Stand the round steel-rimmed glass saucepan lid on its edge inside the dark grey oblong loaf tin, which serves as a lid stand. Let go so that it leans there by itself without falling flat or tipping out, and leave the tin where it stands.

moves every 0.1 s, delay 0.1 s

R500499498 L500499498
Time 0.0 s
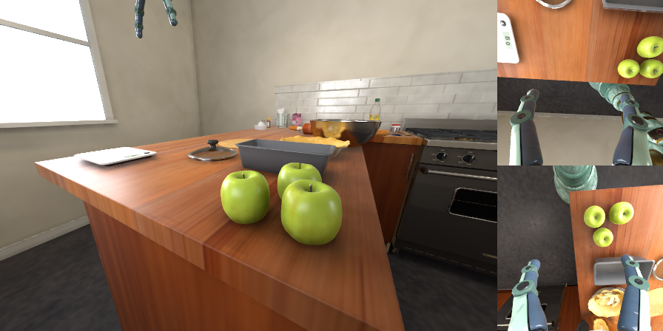C516 R533463301500600500414500550083t500451596i500549597e569432250 L457459344500600500586500449083t500550596i500451597e424439295

R500502498e503513507 L501502498e501510506
R500510499e508534516 L501509499e501526512
R501518500e509549520 L501518499e501532511
R501523499e506552520 L501523499e500528505
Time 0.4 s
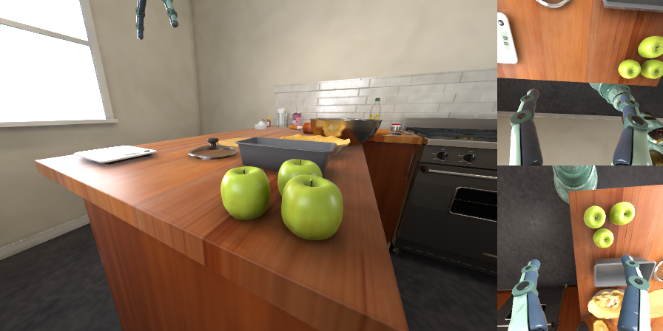C516 R535468300500600500413500549083t500450596i500549597e573441252 L459465341500600500586500450083t500550596i500451597e426447294

R501524497e504550517 L500524498e499524502
R501522497e502541513 L500522497e500521501
R500517498e499528507 L500517497e502518501
R499509498e498515503 L500508497e503512501
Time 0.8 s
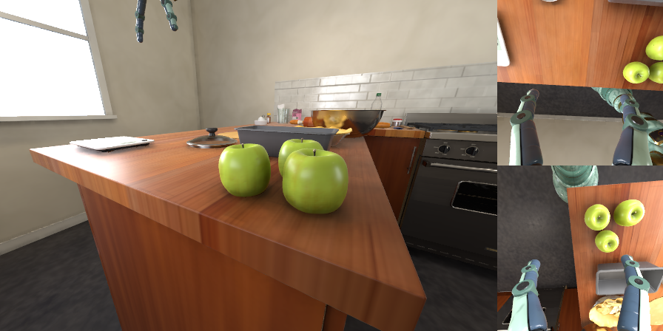C517 R538472300500600500414500551083t500450596i500549597e578455258 L462469342500600500586500449083t500550596i500451597e428452296

hold
hold
hold
R501500498
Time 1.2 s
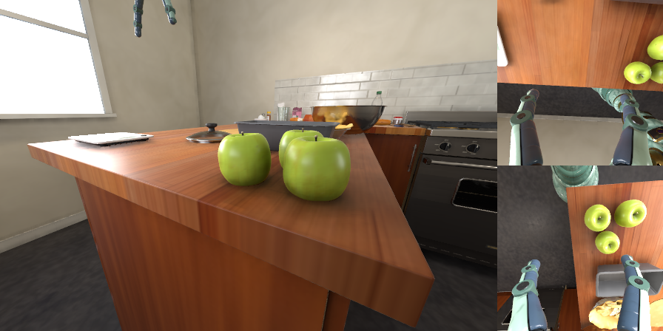C517 R532465302500600500413500549083t500450596i500549597e572451262 L456462343500600500587500450083t500550596i500451597e423447297

Lt500499500i500501500
L501501507502499500500t500490500i500512500
L503504519506497499500t500488500
L505506531509495498500t500489500i500511500
L505508540511494497500t500493500i500502500
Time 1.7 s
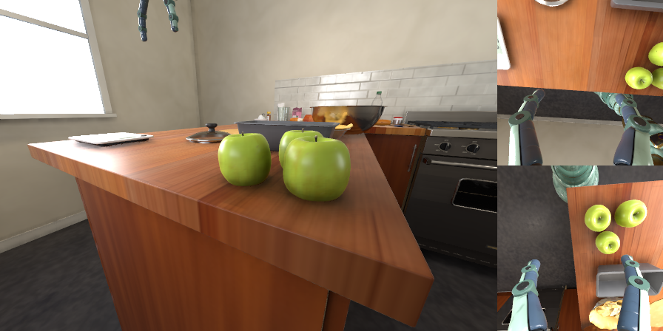C517 R532465302500600500413500549083t500450596i500549597e572451262 L456463347501600504588501452072t500542597i500460597e424447298

L505510545512494497500t500490501i500518500
L506512547512493497500t500501500i500504500
L506513546513493496500t500502499
L506514546514493496500t500502499
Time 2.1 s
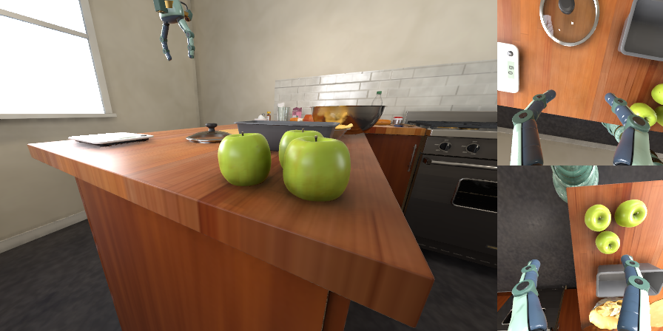C517 R532465302500600500413500549083t500450596i500549597e572451261 L458467367504598520592504461050t500532597i500471598e433447304

L506516545515492496500
L506517544515491496500t500498500
L506519542515491496500
L506520538515492496500
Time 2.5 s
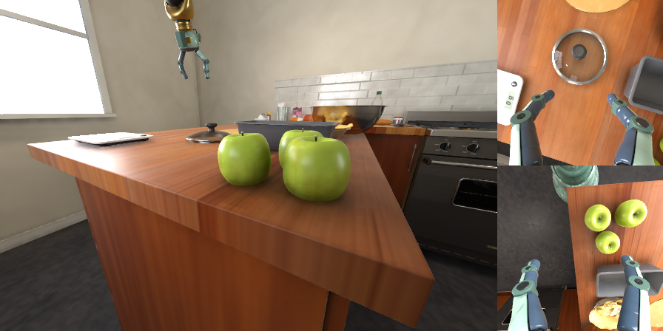C517 R532465301500600500413500549083t500450596i500549597e572451261 L460474386506592538596505472057t500535596i500467597e443451311

L505521533516492496500
L504522528516491496500
L503523521515491497500
L502523515514492497500
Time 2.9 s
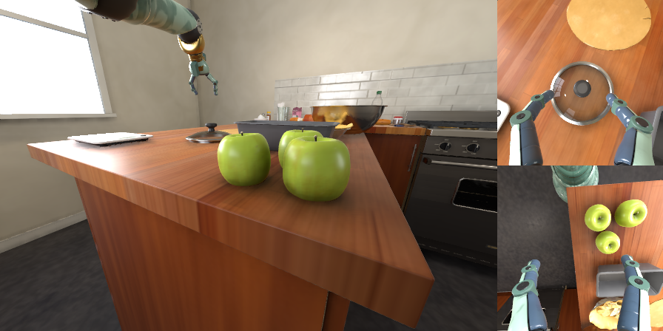C517 R532465301500600500413500549083t500450596i500549597e572451261 L462484405504579561599504488056t500534596i500467597e454460316

L501520508513493497500
L501516502510495497500
L502510498506497498500
L502504497503499499500
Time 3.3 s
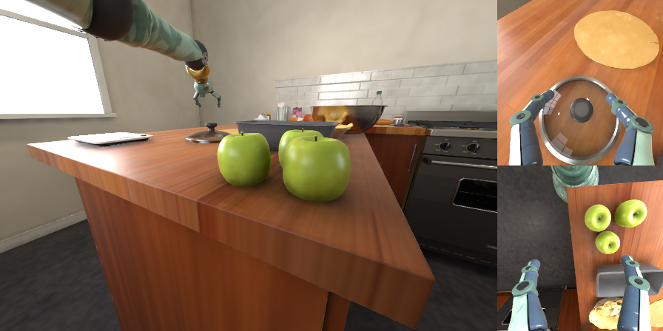C517 R532465301500600500413500549083t500450596i500549597e572451261 L463493411500566575600501499056t500534596i500467597e449464316

hold
hold
L500499497
hold
L501501496
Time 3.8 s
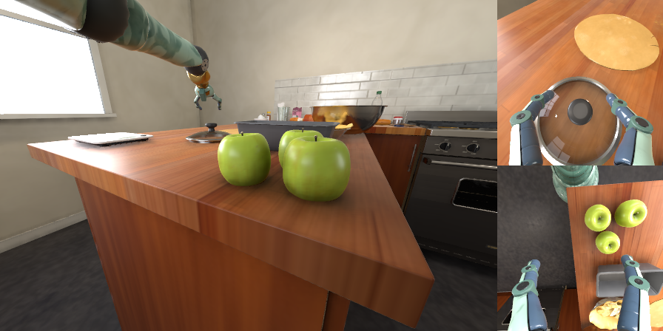C517 R532465301500600500413500549083t500450596i500549597e572451261 L463495411500565576600500500056t500534596i500467597e448465316

L501511495499499500500
L501520494498499500500
L501525494498500500500
L501525495t500497500
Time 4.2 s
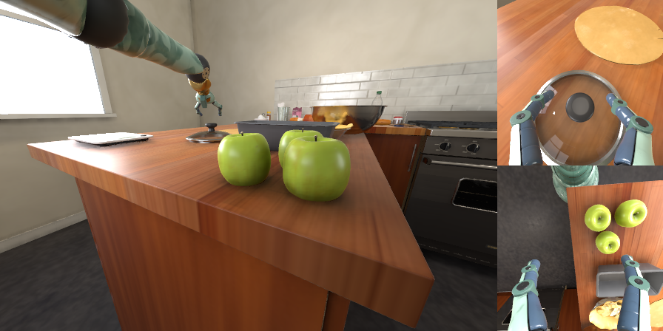C517 R532465301500600500413500549083t500450596i500549597e572451261 L464501410500566575600500501056t500534596i500467597e448466316

L500521497t500495500i500507500
L500515497t500496500i500503500
L501507497t500497500i500506500
Lt500499500i500500499
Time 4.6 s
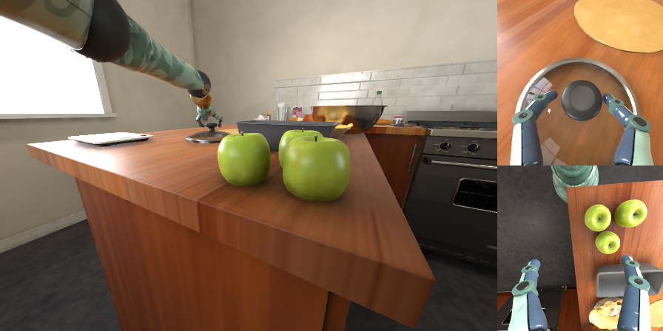C517 R532465301500600500413500549083t500450596i500549597e572451261 L463509410500566575600500500049t500530596i500471597e447471316

Lt500499500i500507499
Lt500498500i500505500
Lt500490500i500512500
Lt500488500i500507500
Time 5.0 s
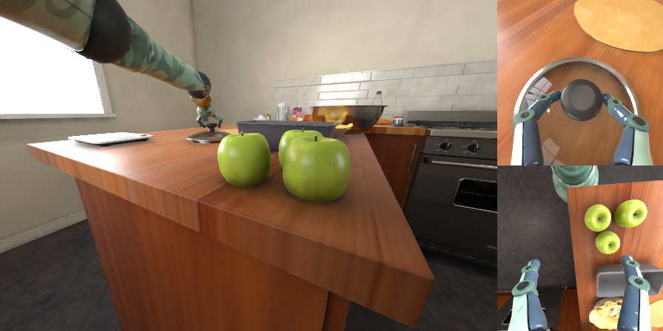C517 R532465301500600500413500549083t500450596i500549597e572451261 L464510410500566575600500500041t500528596i500476597e448471316

Lt500489500i500505500
Lt500498499i500505499
Lt500495498i500514496
Lt500491497i500521493
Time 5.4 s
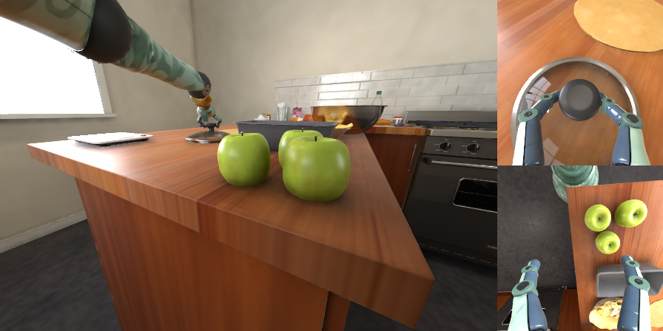C517 R532465301500600500413500549083t500450596i500549597e572451261 L464510410500566575600500500034t500523597i500478597e448471316

Lt500489497i500519494
Lt500487497
hold
L500498496500500500500t500490497i500513496
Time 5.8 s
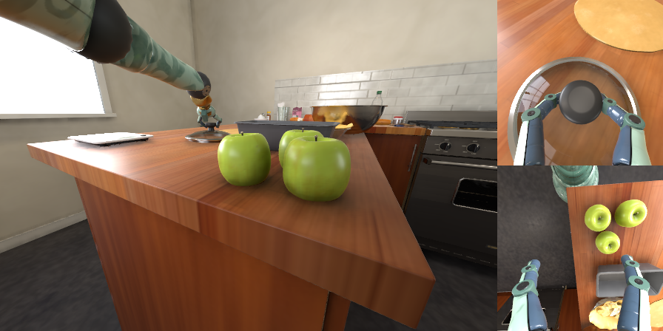C517 R532465301500600500413500549083t500450596i500549597e572451261 L464510410500567575600500500026t500521596i500484596e448471316

Lt500494498i500509497
Lt500499500i500502500
L501497497t500500501i500501500
hold
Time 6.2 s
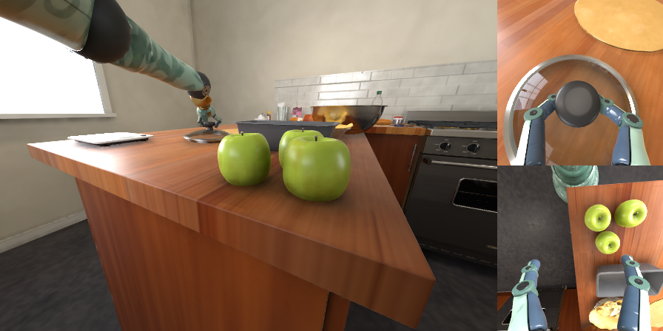C517 R532465301500600500413500549083t500450596i500549597e572451261 L463510410500567575600500500021t500518595i500486596e447471316

L500497493497500500500t500495499i500505499
L498497486492501500500
L497496480487501500500i500506499
L496496477484500501500t500496499
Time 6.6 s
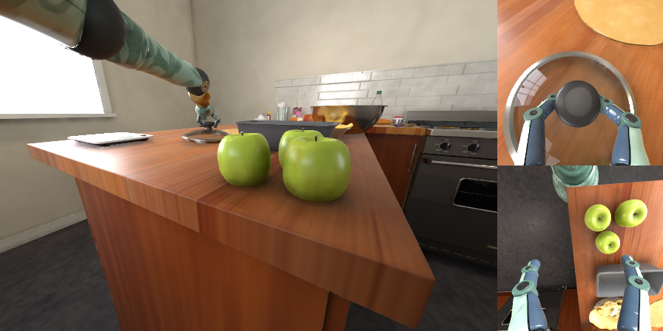C517 R532465301500600500413500549083t500450596i500549597e572451261 L463510407500571571600500500022t500518596i500485596e446470316

L496497475484500501500i500508498
L496498475483500500500t500495499i500509497
L495497475483500500500t500493498i500511496
L495497475483500500500t500494499i500509498
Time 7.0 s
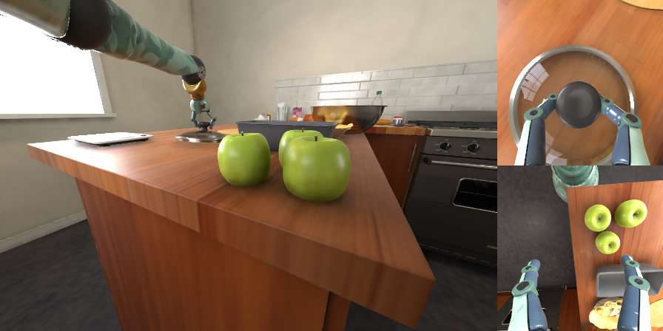C517 R532465301500600500413500549083t500450596i500549597e572451261 L461510397500587549600500500023t500519596i500485596e443467315

L495498475483500501500t500495499i500506499
L495498475483500501500
L495498475482500500500
L495498475482500500500e508497502
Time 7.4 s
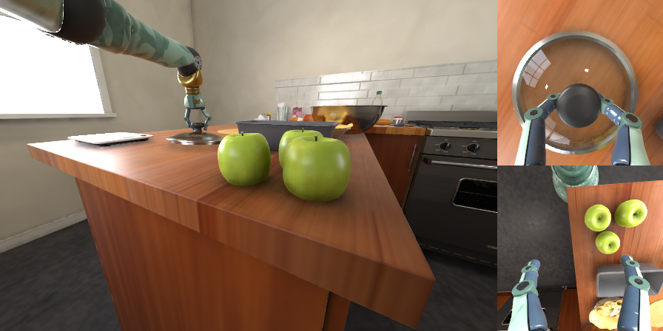C517 R532465301500600500413500549083t500450596i500549597e572451261 L459509386500597525600500500023t500519596i500485596e441466314

L496498477484500501500
L496497480487500501500
L497498486491500500500
L499499492495500500500
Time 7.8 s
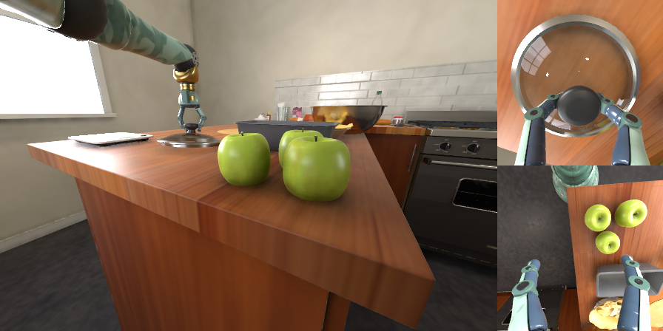C517 R532465301500600500413500549083t500450596i500549597e572451261 L457509378500600503600500499023t500519596i500485596e442465314

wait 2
L500498497
hold
L500496497500500501500t500492498i500510497
L501488497500501504500t500485495i500519492
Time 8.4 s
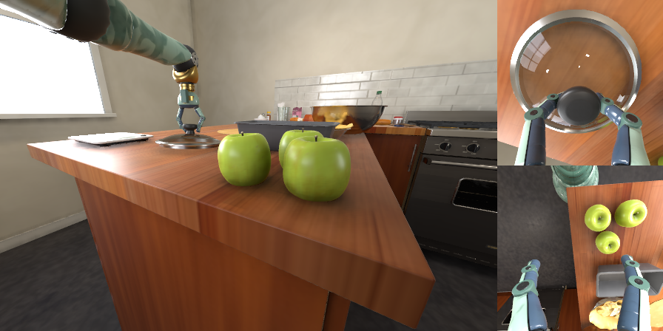C517 R532465301500600500413500549083t500450596i500549597e572451261 L457510377500600500600500499023t500519596i500485596e443465314

L502480497501503508500t500479491i500526486
L502476497501507512500i500527486
L503474497501511513500t500478489i500531481
L504474497502514512500t500475487i500535476
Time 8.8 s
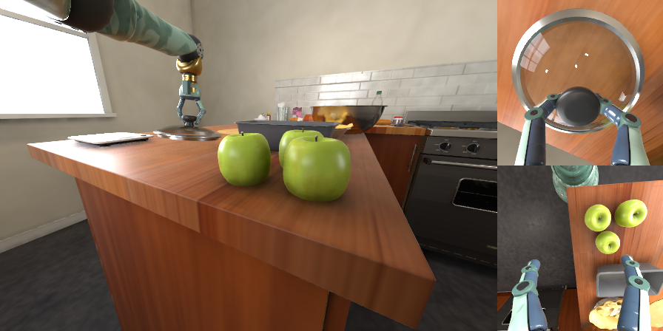C517 R532465301500600500413500549083t500450596i500549597e573451261 L457503377489599501599511494020t500516595i500485596e445462314

L505475496502515511500t500473484i500538470
L506475496502516510500t500471481i500540464
L507475496503517509500t500468477i500541458
L508476496503517508500t500468476i500541456e504486496
